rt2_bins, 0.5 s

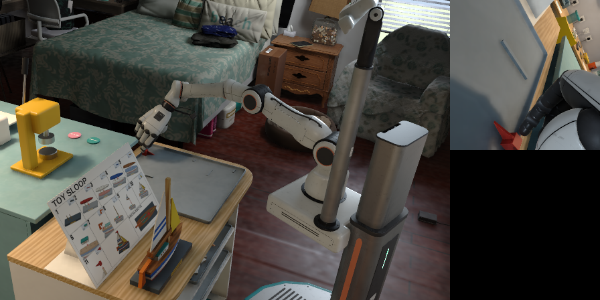R 830 254 44, 38 17 -91, -40 92 0, 16, tips 21 40 176, 22 93 178, 9 62 105, -14 57 94, -31 56 84. Base. Camera -668 1368 1070, 59 -65 -48, -70 -71 9

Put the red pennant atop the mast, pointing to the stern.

0 133 118 117 128 128 128 224 128 128 128 128 128 128 128 128 128 128 128 128 128 128 128 128 128 128
